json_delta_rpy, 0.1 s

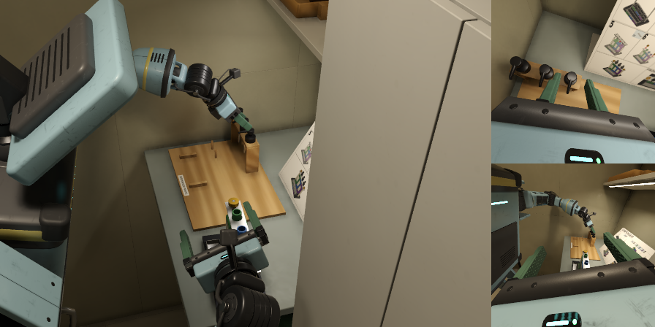R 370 -91 410, -8 99 -7, 94 10 34, 110. L 537 566 186, 64 11 -76, 17 -98 0, 46. Base. Camera 282 -795 1081, 15 78 -60, 98 -17 2

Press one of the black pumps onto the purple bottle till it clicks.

{}
